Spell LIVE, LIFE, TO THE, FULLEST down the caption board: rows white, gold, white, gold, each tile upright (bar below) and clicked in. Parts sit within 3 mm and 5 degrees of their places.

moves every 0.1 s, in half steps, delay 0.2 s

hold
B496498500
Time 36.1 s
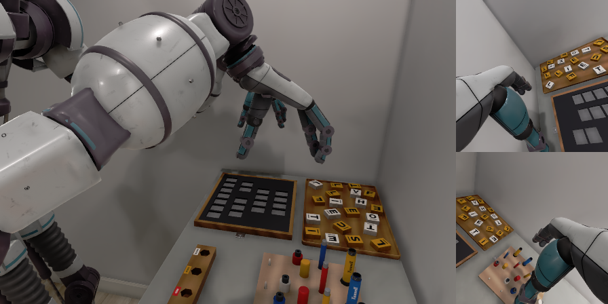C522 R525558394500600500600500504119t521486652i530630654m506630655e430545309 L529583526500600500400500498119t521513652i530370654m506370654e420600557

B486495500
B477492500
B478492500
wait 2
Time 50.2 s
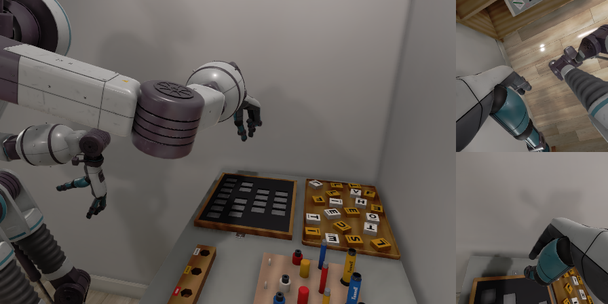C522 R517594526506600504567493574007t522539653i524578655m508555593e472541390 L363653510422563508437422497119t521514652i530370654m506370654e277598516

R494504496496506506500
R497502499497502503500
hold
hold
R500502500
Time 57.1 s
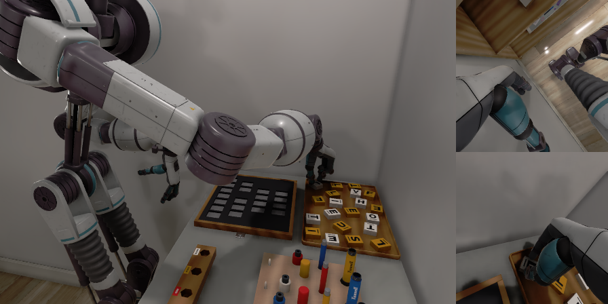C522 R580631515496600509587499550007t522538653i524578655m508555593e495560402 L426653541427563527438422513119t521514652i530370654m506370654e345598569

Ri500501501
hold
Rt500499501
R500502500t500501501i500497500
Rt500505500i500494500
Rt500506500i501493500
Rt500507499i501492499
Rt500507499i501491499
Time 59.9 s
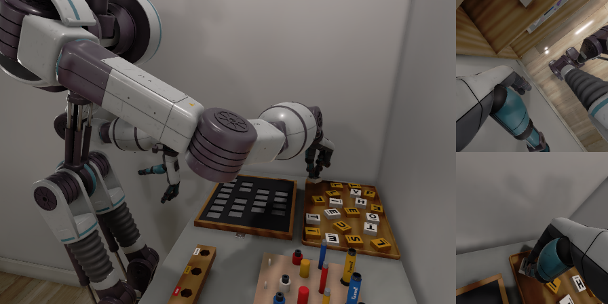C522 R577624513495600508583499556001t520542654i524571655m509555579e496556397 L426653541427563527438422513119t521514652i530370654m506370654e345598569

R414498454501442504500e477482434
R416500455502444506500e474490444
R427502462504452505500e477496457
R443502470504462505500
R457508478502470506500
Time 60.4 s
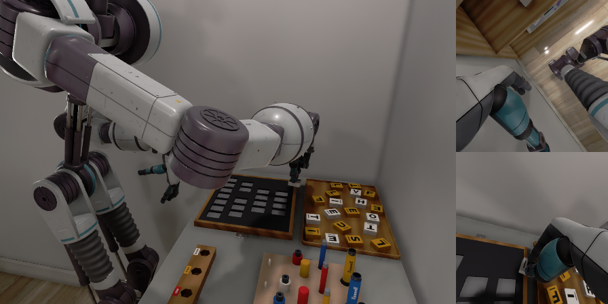C522 R556623502491599505549500587001t520542654i524571655m509555579e490551380 L426653541427563527438422513119t521514652i530370654m506370654e345598569

R473508487500480504500
R486508492499490503500
R494512496
R497512499
R500508500501500502500
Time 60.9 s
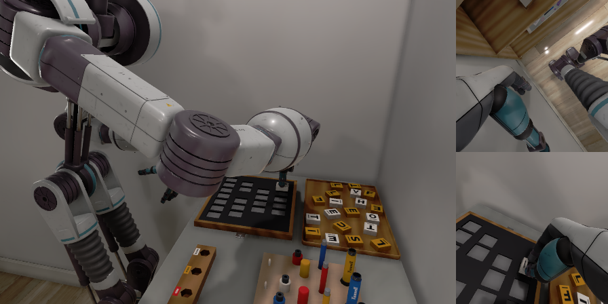C522 R546624497488599504527500596001t520542654i524571655m509555579e487552375 L426653541427563527438422513119t521514652i530370654m506370654e345598569

hold
hold
hold
hold
R503504501500502500500
R503506501
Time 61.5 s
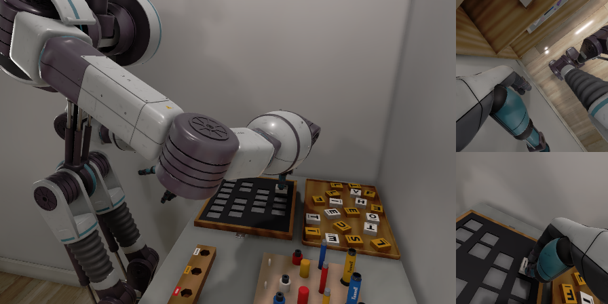C522 R546626497487599504527500596001t520542654i524571655m509555579e486553376 L426653541427563527438422513119t521514652i530370654m506370654e345598569

R500508500
R500508500
R500510500
R500510500
R500512500
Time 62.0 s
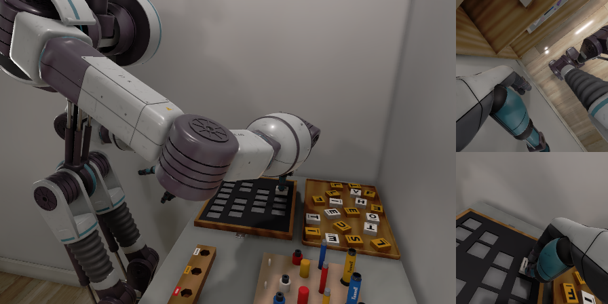C522 R546627497487599504528500596001t520542654i524571655m509555579e486554376 L426653541427563527438422513119t521514652i530370654m506370654e345598569

R500514500
R500518500
R500524500
R499530498
R499532498
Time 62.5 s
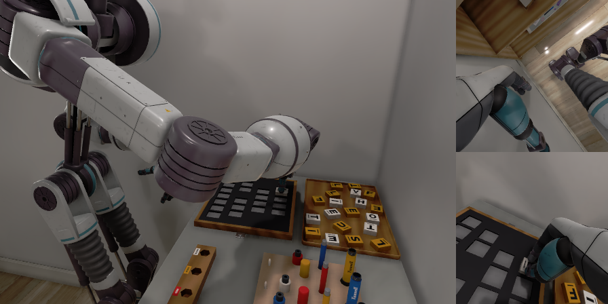C522 R546629497487599504528499596001t520542654i524571655m509555579e486555377 L426653541427563527438422513119t521514652i530370654m506370654e345598569

R499530498
R499520498
R499512498
R499504498
R499498498e500492496
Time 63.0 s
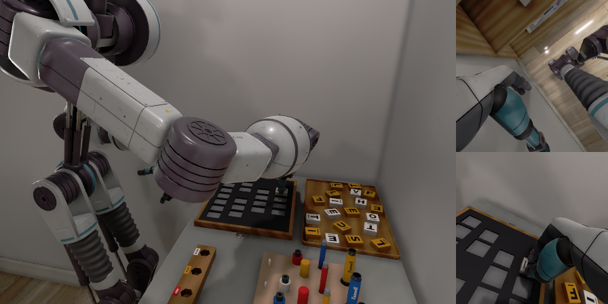C522 R546629497487599504528500596001t520542654i524570655m509555579e486555377 L426653541427563527438422513119t521514652i530370654m506370654e345598569

hold
R500498500
hold
hold
Rt503517494i503484494m500500501
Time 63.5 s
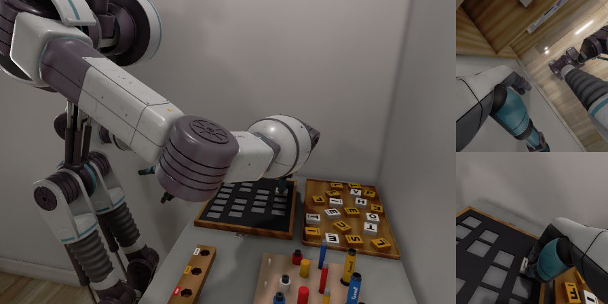C522 R546629497487599504528500596001t520542654i524571655m509555579e486554377 L427653541427563527438422513119t521514652i530370654m506370654e345598569

R500500500t502509497i501493497m500500502
Rt501500499i500503499m500499508
Rt501502500i500501500m500499512
R500492500t501499500i499505500
R500484500500502500500t501495500i499507500m500500506
R507480497499510498500t501492500i499508500
R516482492497520499500t500494500
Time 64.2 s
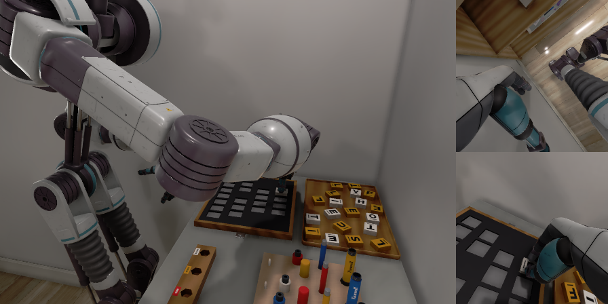C522 R546628497487599504528500596002t521542654i524573655m509554590e486554376 L427653541427563527438422513119t521514652i530370654m506370654e345598569

R531486486497536499500
R546492480497552497500
R555498476497564497500
R563498474497572497500
R566500472497576497500
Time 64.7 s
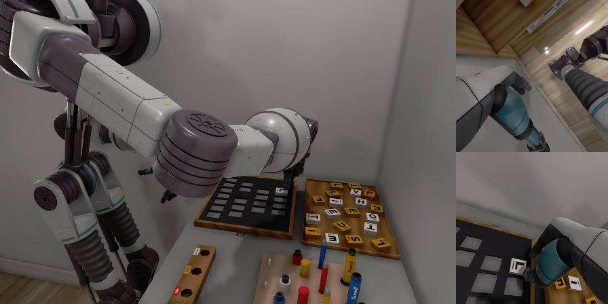C522 R553624494490599505552501585012t522535653i523581655m509554593e486551373 L426653541427563527438422513119t521514652i530370654m506370654e345598569

R567500474498576494500
R567502474498576494500e501536530
R567502474499576496500e508532538
R563502474499572496500e511530545
R556506478501564497500e510528548
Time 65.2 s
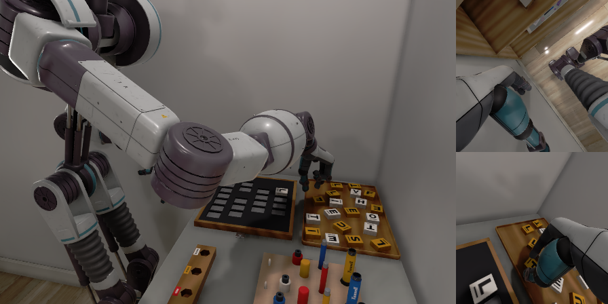C522 R571624487496600508594501533013t522535653i523581655m509554593e484558377 L426653541427563527438422513119t521514652i530370654m506370654e345598569

R545508483501550497500
R532514488499538498500
R520518490497526499500
R512518493499514498500
R506514498499506498500
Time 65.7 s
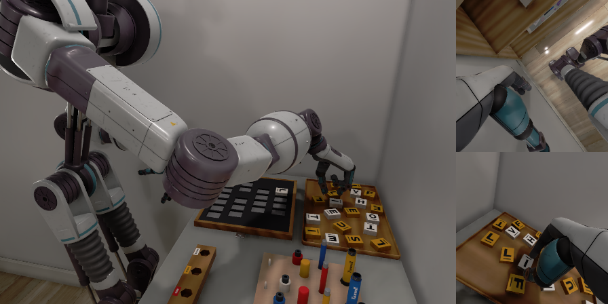C522 R585625482502599510598500481013t522535653i523581655m509554593e487564387 L426653541427563527438422513119t521514652i530370654m506370654e345598569

hold
hold
hold
R505506507499500503500
R511510513
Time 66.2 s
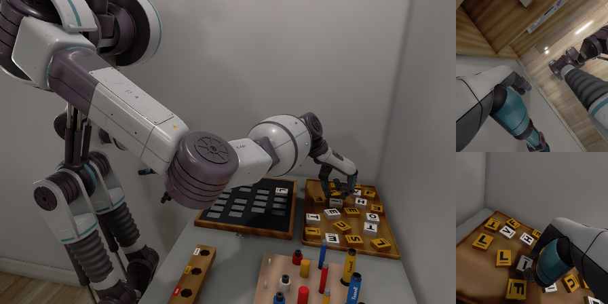C522 R586628481504599510597499474013t522535653i523581655m509554593e487566390 L426653541427563527438422513119t521514652i530370654m506370654e345598569

R511512511
R506514504
R503512501
R500510500
hold
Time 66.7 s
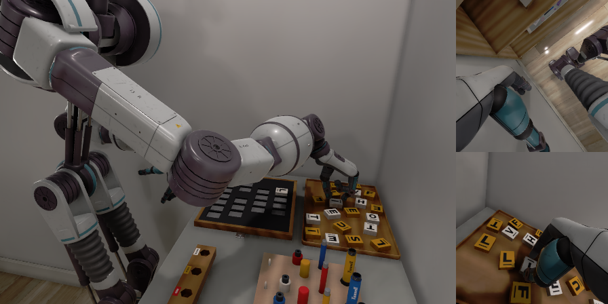C522 R588630483502600509597500474013t522535653i523581655m509554593e488567393 L427653541427563527438422513119t521514652i530370654m506370654e345598569

hold
Rt500503500i500497500
Rt500506500i501494500
hold
Rt500506500i501493500
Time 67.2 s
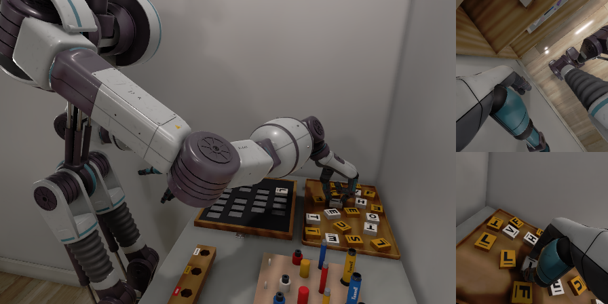C522 R588631483503600509597500474011t522535653i523580655m509554593e488567393 L426653541427563527438422513119t521514652i530370654m506370654e345598569

Rt500506500i501493500
Rt500501499i500498499
Rt500507497i501492497m500500499
Rt501513496i502486495m500500496
Rt502518495i503482494
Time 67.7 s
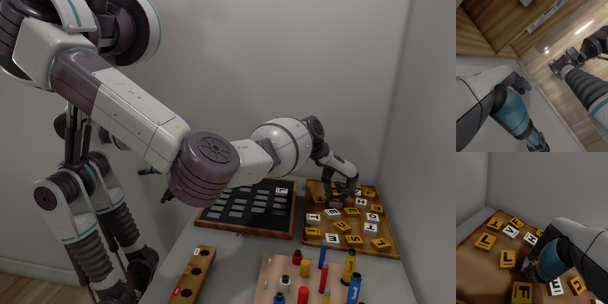C522 R588631483503600509597500474005t522539654i524576656m509554593e488567393 L426653541427563527438422513119t521514652i530370654m506370654e345598569

Rm500500496
Rm500500496
Rm500500496
Rm500500496
R500502500
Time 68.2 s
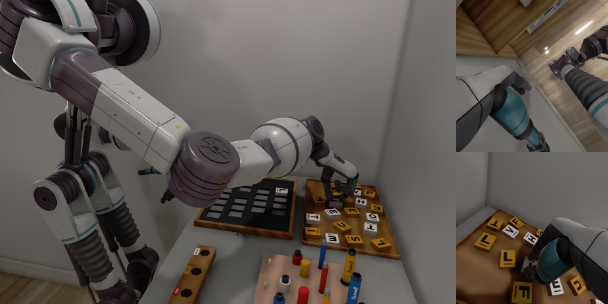C522 R588631483503600509597500474005t522539654i525575655m509554586e488567393 L426653541427563527438422513119t521514652i530370654m506370654e345598569

R500496500m500500496
R500486500e507488495
R502474499m500500497
R500468500500498500500m500501498
R493474503498490501500
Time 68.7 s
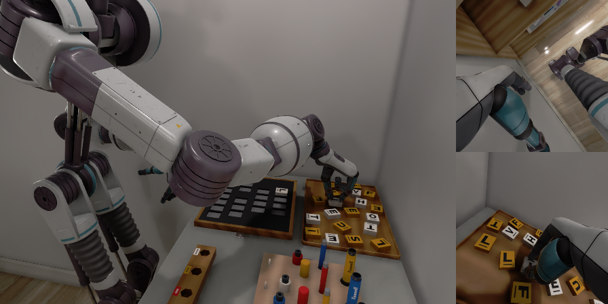C522 R588629483503600509597500474005t521539654i525575655m509554581e488566393 L426653541427563527438422513119t521514652i530370654m506370654e345598569

R488478502497476499500
R479484502497458497500
R470490501495442498500e490470446
R463496504495426498500e490458442
R459496505495416498500e493452443
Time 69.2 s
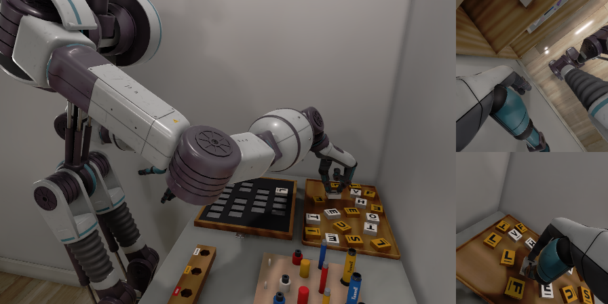C522 R585623483502600507600498497005t521539654i525575655m509555579e488562387 L426653541427563527438422513119t521514652i530370654m506370654e345598569

R457498504496416500500e496450452
R457502504496418501500e508438465
R463498504496422501500e515434479
R467498504496428501500e516452492
R467502504497432503500
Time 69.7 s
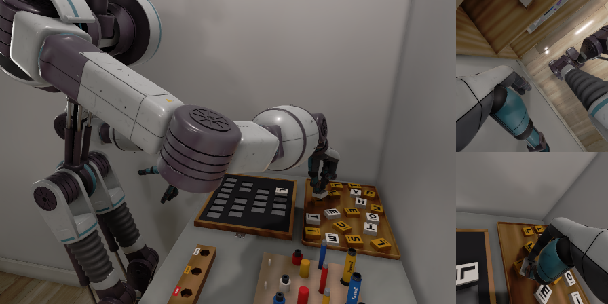C522 R574623484501600501575499566005t521539654i525575655m509555579e487549374 L426653541427563527438422513119t521514652i530370654m506370654e345598569

R465502505498432505500
R467498504498432505500
R464500506496426506500
R459502505495418508500
R458500508497414508500e529506559
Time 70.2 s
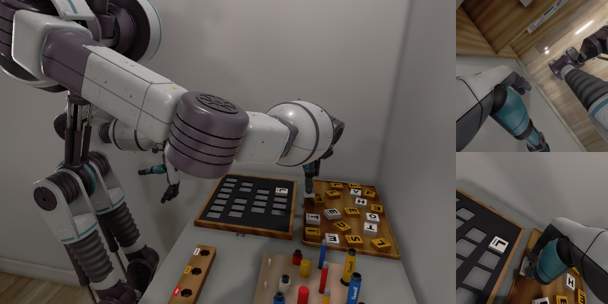C522 R565622485499600497521503598005t521539654i525575655m509555579e490543375 L426653541427563527438422513119t521514652i530370654m506370654e345598569

R458502508497412510500e532498567
R455500507495410510500e536496576
R453504507494410511500e537496580
R458502508494416511500e535492579
R462500506496424512500e529490575
